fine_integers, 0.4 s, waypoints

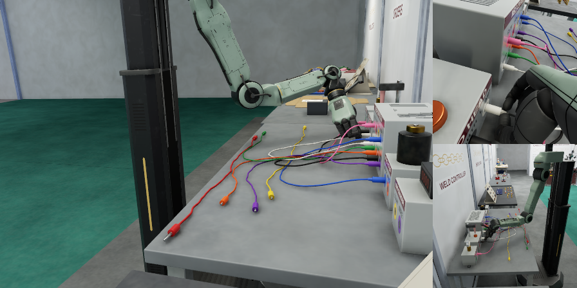R 616 128 30, 44 7 -89, -14 -98 -14, 1, tips 22 42 128, 25 69 130, 8 54 82, -13 50 74. Base. Camera 411 -1217 364, -23 94 -25, 97 23 -5
61640,12842,2992,-29441,2612,-6785,54,2214,4159,12825,2470,6886,13018,811,5360,8184,-1338,5024,7352,0,0,0

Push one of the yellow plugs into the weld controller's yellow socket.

61586,12862,3017,-29514,2784,-6781,1116,2195,3539,12945,2310,7728,13067,811,5347,8725,-1337,4834,7941,-63,-1,5
